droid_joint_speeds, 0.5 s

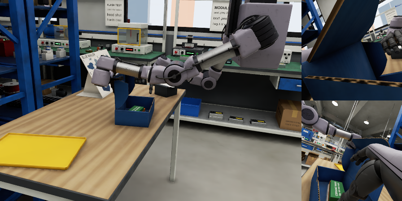R joints 13 19 102 94 -75 -47, 499 -126 143, 5 73 -68, 40 61 68, 94, tips 15 -8 124, 25 101 126, 5 101 126, -16 101 122, -39 99 105. L joints 54 -6 44 70 -83 -61, 651 -21 165, -12 -64 -76, -32 75 -58, 94, tips 15 7 124, 25 -101 125, 5 -101 125, -16 -101 122, -39 -97 106. Torso joints 444. Base. Camera 316 1220 498, 11 -95 -30, -99 -13 4

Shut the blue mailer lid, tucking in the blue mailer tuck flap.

[0.05, 0.20, -0.14, 0.23, 0.00, -0.11, 0.02, 0.000, 0.000, 0.000, 0.000, 0.000, 0.000, 0.000, 0.000, 0.000, 0.000, 0.000, 0.000, 0.000, -0.002, 0.000, 0.00, 0.00, 0.00, 0.00, 0.00, 0.00, 0.02, 0.000, 0.000, 0.000, 0.000, 0.000, 0.000, 0.000, 0.000, 0.000, 0.000, 0.000, 0.000, 0.000, 0.000, 0.000, 0.000, 0.000, 0.000, 0.000]
